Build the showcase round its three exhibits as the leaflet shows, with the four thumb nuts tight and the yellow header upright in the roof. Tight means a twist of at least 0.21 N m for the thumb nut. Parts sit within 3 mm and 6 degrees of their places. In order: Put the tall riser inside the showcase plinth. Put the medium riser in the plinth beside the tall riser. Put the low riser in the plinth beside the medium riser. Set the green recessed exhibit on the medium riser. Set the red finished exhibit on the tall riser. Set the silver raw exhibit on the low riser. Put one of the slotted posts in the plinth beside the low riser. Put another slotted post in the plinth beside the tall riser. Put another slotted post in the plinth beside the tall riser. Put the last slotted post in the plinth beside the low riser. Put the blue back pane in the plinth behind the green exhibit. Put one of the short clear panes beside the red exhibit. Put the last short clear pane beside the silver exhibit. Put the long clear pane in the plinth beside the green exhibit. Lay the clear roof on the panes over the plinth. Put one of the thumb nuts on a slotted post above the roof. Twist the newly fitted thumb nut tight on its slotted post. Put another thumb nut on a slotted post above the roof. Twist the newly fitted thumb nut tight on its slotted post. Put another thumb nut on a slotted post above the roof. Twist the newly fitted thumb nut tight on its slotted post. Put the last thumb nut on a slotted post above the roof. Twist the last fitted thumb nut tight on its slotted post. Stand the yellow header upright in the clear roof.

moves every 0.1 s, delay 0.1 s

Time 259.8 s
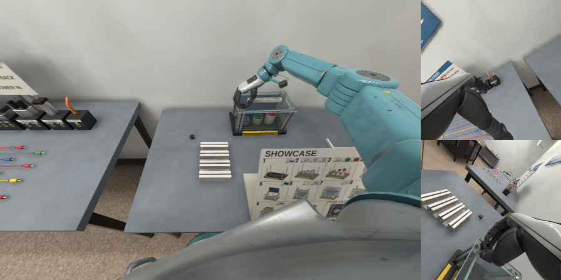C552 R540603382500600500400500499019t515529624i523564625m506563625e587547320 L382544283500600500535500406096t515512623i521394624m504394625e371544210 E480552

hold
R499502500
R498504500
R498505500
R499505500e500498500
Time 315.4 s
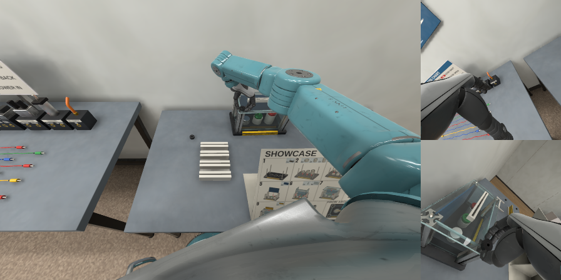C552 R539607382500600500600500490025t514528624i524568625m506568625e554549325 L382544283500600500535500406096t515512623i521394624m504394625e371544210 E480552

R501500500500456500500t501495500i499503500
R500500499500450500500
R500500499500448501500e551491490
R501500499500448501500
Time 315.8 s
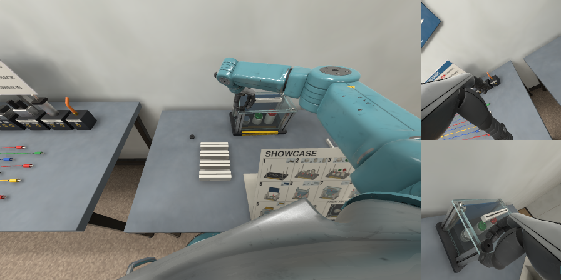C552 R539607382501600500586499550035t515522624i524572625m506572625e574547324 L382544283500600500534500406096t515512623i521394624m504394625e371544210 E480552

R500499499500448501500
R500500500500447500500
R501500500500447500500e538493481
R501500500500454501500
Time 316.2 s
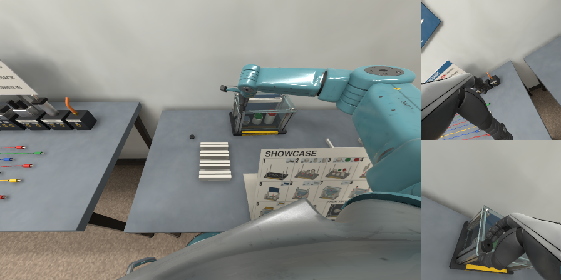C552 R539607381501600500528500596035t515522624i523572625m506572625e593544317 L382544283500600500534500406096t515512623i521394624m504394625e371544210 E480552

R500499501500473501500
hold
hold
R501500501500500501500
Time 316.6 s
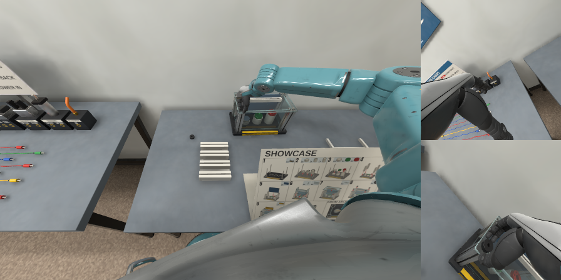C552 R540606381501600500485500599035t515522624i523572625m506572625e600542313 L382544283500600500535500406096t515512623i521394624m504394625e371544210 E480552

hold
hold
R500500500500498500500i500499500m500499500
R501500500500496500500t500506500i500494500m500493500
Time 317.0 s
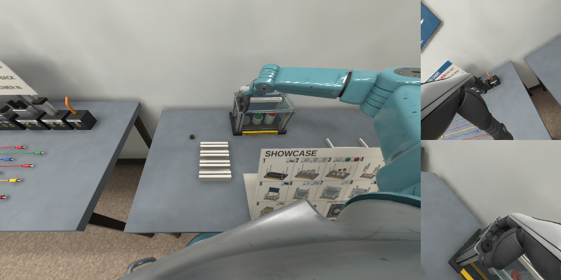C552 R540606381500600500484500599035t515522624i523572625m506572625e601542313 L382544283500600500535500406096t515512623i521394624m504394625e371544210 E480552

R502500500t500508500i500492500m500492500
Rt501509499i500496499m500496499
Rt500499501i500499500m500498500
Rt500503499i500497499m500497499
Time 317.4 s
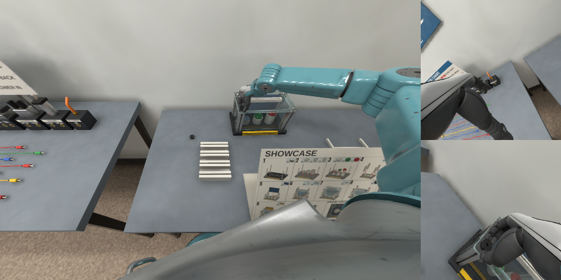C552 R540606381500600500481500598023t515528624i524567625m506566625e601542312 L382544283500600500534500406096t515512623i521394624m504394625e371544210 E480552

Rt501516496i499490498m500490497
Rt502524492i498486496m499487495
hold
Rt503522492i498486496m499488495
Rm500489496
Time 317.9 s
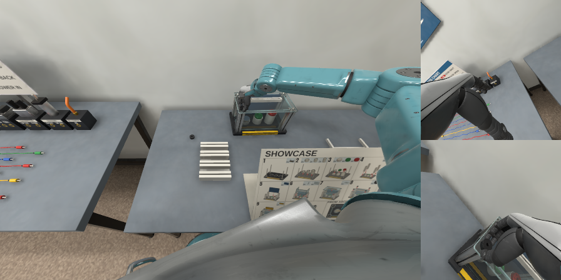C552 R540606381500600500481500598019t515530624i524565625m506563625e601542312 L382544283500600500535500406096t515512623i521394624m504394625e371544210 E480552

R500499499t503520493i498487496m500490496
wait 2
R500499499500507500500t503521493
R500499499500516500500t503523492i498486496m500489495
R499500499500526499500t503522493
R499500499500532499500t505521493
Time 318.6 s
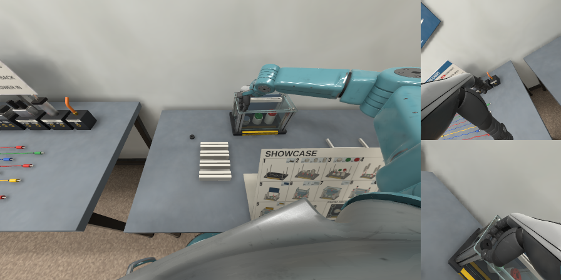C552 R540606381500600500491500600019t513530624i524565625m506563625e600543313 L382544283500600500535500406096t515512623i521394624m504394625e371544210 E480552

R500500500500531500500t506520493i498487496
R501500499500526500500e483500509
R501499499500523500500t508519494i498489497m500489496
R501500499499523500500
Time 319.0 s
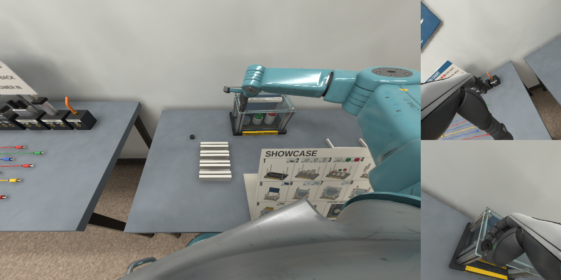C552 R540606381500600501535500594019t511530624i524564625m506564625e591544318 L382544283500600500535500406096t515512623i521394624m504394625e371544210 E480552

R501500499499523500500t508518494i498490497
R501500499500521499500m499489496
R501500499500513499500t509517495m499490496
Rt510516495i497491497
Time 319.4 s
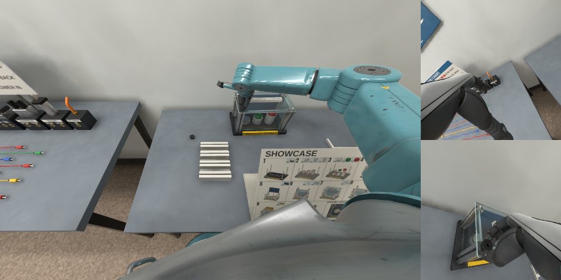C552 R540606381500600500559500581019t511530624i525564625m507564625e586545320 L382544283500600500535500406096t515512623i521394624m504394625e371544210 E480552

hold
R501500499
hold
Rt510517495
hold
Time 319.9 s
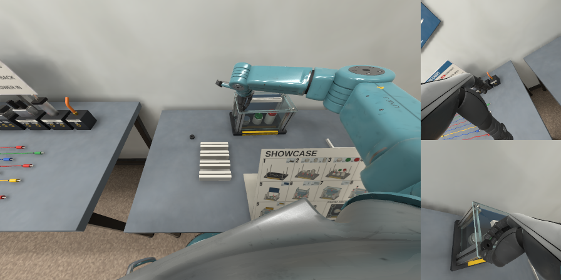C552 R540606381500600500562500579019t513530624i524564625m507564625e584545321 L382544283500600500535500406096t515512623i521394624m504394625e371544210 E480552

hold
R501500499500509500500
R501500499500516500500
R500500499499513500500
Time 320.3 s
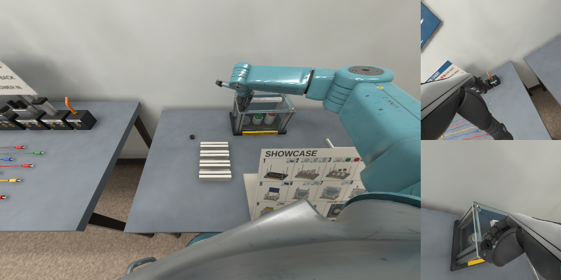C552 R540606381500600500565500576019t514530624i524564625m506564625e583545321 L382544283500600500535500406096t515512623i521394624m504394625e371544210 E480552

hold
R501500498
hold
Rt510518495i498490497m499489496
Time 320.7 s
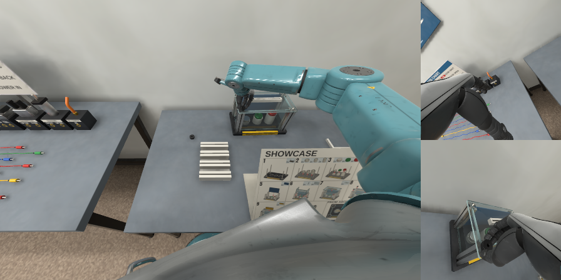C552 R540606381500600500573500569019t514530624i524564625m507565625e580546322 L382544283500600500535500406096t515512623i521394624m504394625e371544210 E480552

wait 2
Rt505509498i498495499m500494498
R501500499t499500500i499500500m501500500
R501500499500500500500t500499500i500501500m500501500
R501500499500496500500t500498500i500501500m500501500e504496499
R501500499500478500500t501498500i500501500m500502500e518494495
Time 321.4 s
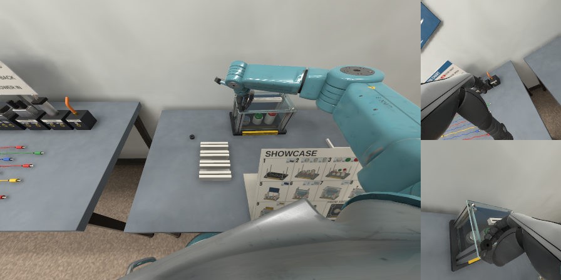C552 R540606381500600500571500570023t514528624i525566626m506566626e581546322 L382544283500600500534500406096t515512623i521394624m504394625e371544210 E480552

R501500499500463500500t500497500i499502500m500503500
R501500499500470500500t501494500i499506500m500506500
Ri499507499
Ri499504499
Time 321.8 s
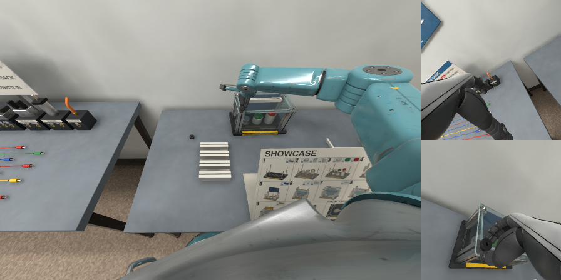C552 R540606381500600500541500591031t514524624i524570626m507571626e590544319 L382544283500600500535500406096t515512623i521394624m504394625e370544210 E480552

R499500500500500500500
R500500500i500499500m500500499
hold
hold
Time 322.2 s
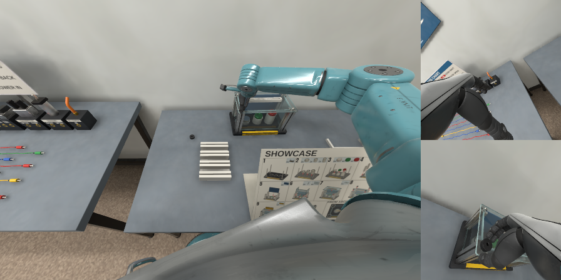C552 R540606381500600500541500591036t515522624i524573625m507572625e590544319 L382544283500600500535500406096t515512623i521394624m504394625e371544210 E480552

R500500501
hold
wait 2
R499501501500498500500t500505500i500495500m500495500
R499501501500497500500t500510500i500490500m500490500
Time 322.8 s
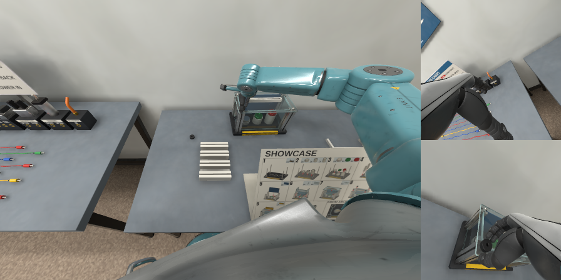C552 R540606381500600500541500591036t515522624i524572625m507572625e590544319 L382544283500600500534500406096t515512623i521394624m504394625e371544210 E480552

Rt501508499i500497500m500497500
Rt501500500i500499500m500499500
Rt501507498i499496499m500496499
Rt502521493i499489497m499489496
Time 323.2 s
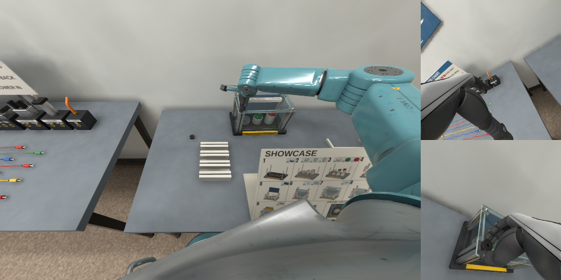C552 R540607382500600500539500592025t515527624i524567625m507567625e590544318 L382544283500600500535500406096t515512623i521394624m504394625e371544210 E480552

Rt503533487i498483494m499484493
Rt504534486i498483494m499484493
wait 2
Rt504526490i497487496m500489496
R500500500500503500500t503520493i498490497m500492497
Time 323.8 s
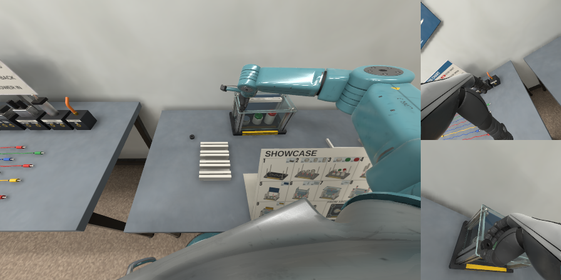C552 R540607381500600500539500592019t515530624i524564625m506563624e590544318 L382544283500600500535500406096t515512623i521394624m504394625e371544210 E480552

R500500500500510500500t503519494
R500500501500514500500t503517494i499491497m500493497
R500500501500516500500t503517495i498491498
R500500500500516500500
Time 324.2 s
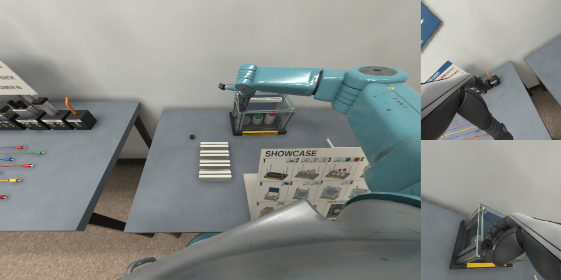C552 R540607381500600500549500587020t514530624i524564625m506564625e588545320 L382544283500600500535500406096t515512623i521394624m504394625e371544210 E480552

R500500500500517500500t505520493i498491497m499490496e486499505
R500500500500517500500t506522493i498490497m499489496
R500500500500517499500t508524492i498489497
R501500499500513499500t509523492i498490497m500488495
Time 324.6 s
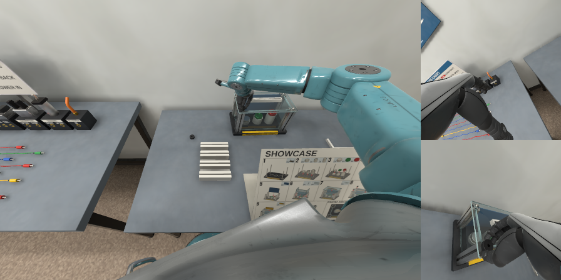C552 R540607382500600500568500573019t511530623i524563625m506565625e582545322 L382544283500600500535500406096t515512623i521394624m504394625e371544210 E480552

Rt511523492
R501500499500502500500t511521493m499488495
hold
Rt512520493i497491497m499489495
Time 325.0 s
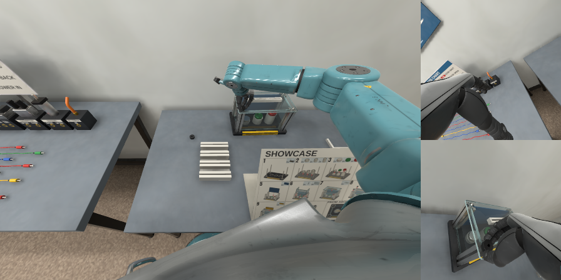C552 R539607382500600500576500565018t510531623i525563625m506565625e579546322 L382544283500600500534500406096t515512623i521394624m504394625e371544210 E480552

hold
Rt513519494i497492497m499489496
Rt513519494
Rt513520493i497491497
R501500499500502500500t512521493
R501500499500508500500
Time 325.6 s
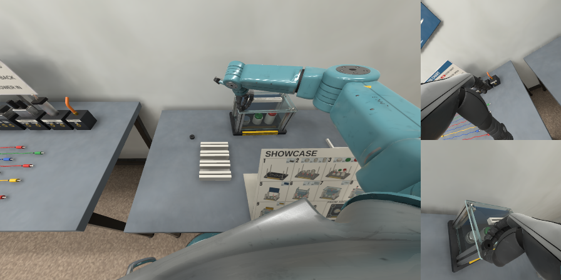C552 R539607382500600500576500565019t513530624i524563625m506565625e579546322 L382544283500600500535500406096t515512623i521394624m504394625e371544210 E480552

R501500499499514500500t511522492i498489496m500488495
R501500499499511500500
Rt511522492
Ri497490497
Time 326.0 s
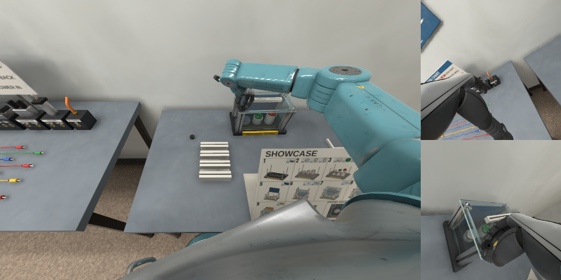C552 R540607382500600500584500555019t513530624i525563625m506565625e576547323 L382544283500600500535500406096t515512623i521394624m504394625e371544210 E480552

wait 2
Rt506511497i499495498m499494498
Rt500499500i500499500m500499500
Ri500501500m500501500
R501500499500498500500t500499500i500501500m500502500
R500500499500487500500t501499500i500502500m500502500
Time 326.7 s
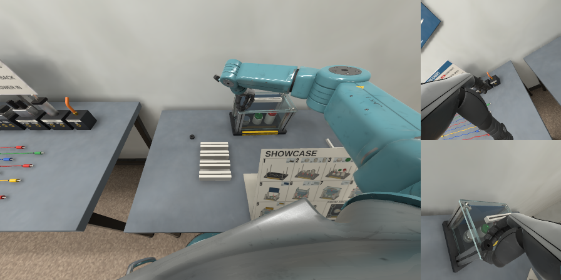C552 R540607382500600500584500555022t512528624i525565625m506566625e575547323 L382544283500600500535500406096t515512623i521394624m504394625e371544210 E480552

R500500500500475500500t501498500i500502500m500503500
R501500500500469500500t501493500i499506500m500505500e528493492
R501500500500470500500t501494500i499506500
R500499500500481501500t501496500i499504500
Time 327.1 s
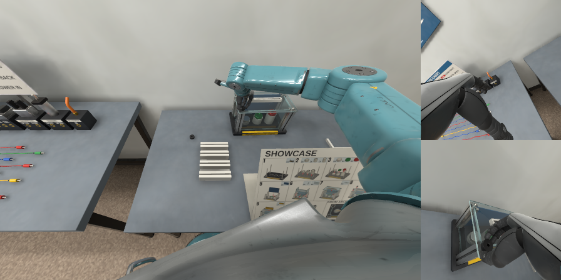C552 R540607382501600500564500577028t513526624i525568625m506570625e583545321 L382544283500600500534500406096t515512623i521394624m504394625e371544210 E480552

R500500500500493501500
hold
R500500500500500500500t501499500
hold
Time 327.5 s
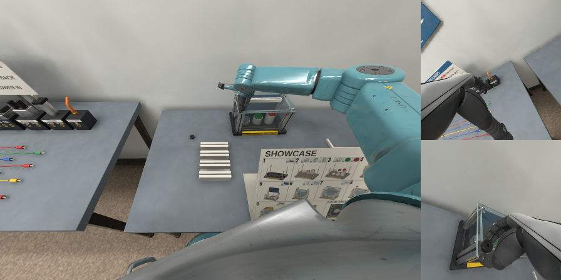C552 R540607382500600500550500587035t514522624i524572625m506572625e588545320 L382544283500600500535500406096t515512623i521394624m504394625e371544210 E480552

R500500499500499500500t501505501i500495500m500494500
R499500499500498500500t500510501i500490500m500490500
R499500500500498500500t501508499i499496500m500496499
Rt500501500i500499500m500499500
Rt500505499i500497499m500497499
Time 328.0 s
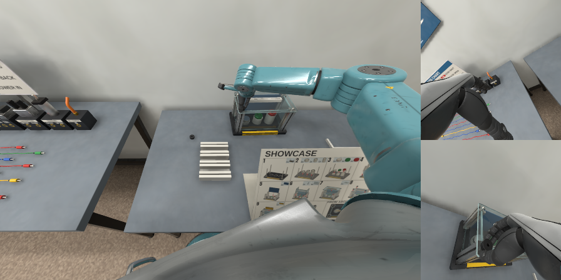C552 R540607381500600500548500588023t515528625i524566626m506566626e588544319 L382544283500600500535500406096t515512623i521394624m504394625e371544210 E480552

Rt501517495i499490497m500490497
Rt503529489i498484495m499485494
Rt504534485i497482494m499482492
Rt504532487m499484493
Rt504530487
Rt504527489i498485495m500487494
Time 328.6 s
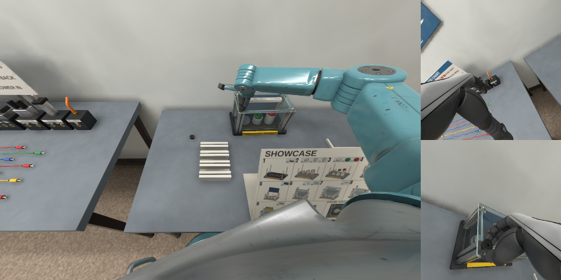C552 R540607381500600500548500588019t514530624i524565625m506565625e588545319 L382544283500600500534500406096t515512623i521394624m504394625e371544210 E480552

Rt503520493i499489497m500490496
Rt503518494i499490497m500491496
R499499500500503500500t503520493i498489497m500490496
R499499500500509500500t503515495i498491498m500492497
R499500500500514500500t503515496
R499500500500517500500t503517495m500491497
R500500499500517500500t504520493i498490497m499489496
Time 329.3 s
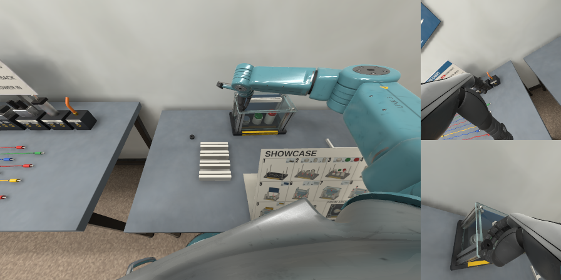C552 R540607381500600500558500582020t514530624i524565625m506565625e585545320 L382544283500600500535500406096t515512623i521394624m504394625e371544210 E480552

R500500499500516500500t505523492i498489496m499488495
R500500499499516500500t507521493
R500499499499517500500i498490497
R500499499500514500500t509521493e487498504
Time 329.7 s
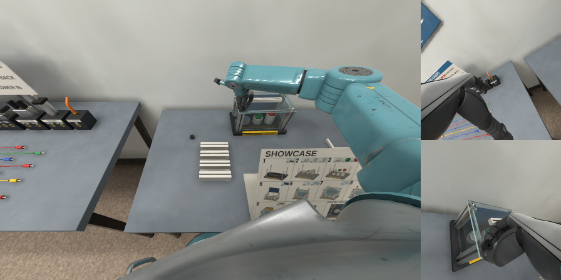C552 R539607382500600500575500566019t511531623i524564625m506565625e579546322 L382544283500600500535500406096t515512623i521394624m504394625e371544210 E480552

hold
hold
Rt511520493
hold
hold
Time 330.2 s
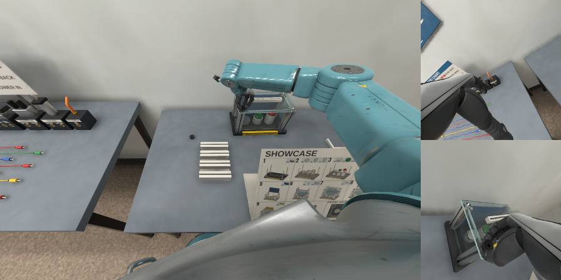C552 R539606382500600501582500557019t511531624i525564625m506567626e576546323 L382544283500600500534500406096t515512623i521394624m504394625e371544210 E480552

Rt506510498i499495499m500493498
Rt499500500i500499500m500499500
Rt500499500i500501500m500501500
Rt500499500i499502500m500501500
Rt500498500i499502500m500502500
Rt500497500i500502500m500502500
Rt502491500i500508499m500508499
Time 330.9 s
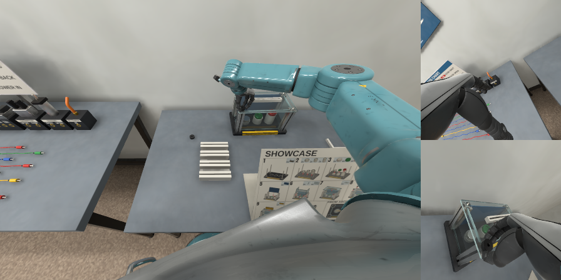C552 R539606381500600500582500557024t510529624i525567626m506569626e576546323 L382544283500600500534500406096t515512623i521394624m504394625e371544210 E480552

Rt503489500i499511499
Rt504491501
Ri499503500
hold
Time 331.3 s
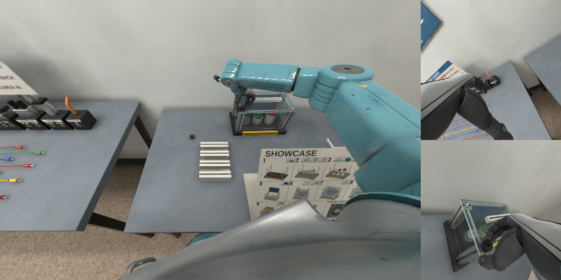C552 R539606381500600500582500557044t513518624i524577625m506576625e576546323 L382544283500600500535500406096t515512623i521394624m504394625e371544210 E480552

Rt501500500
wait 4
R500494500
R500483500
R500475500
R500473500
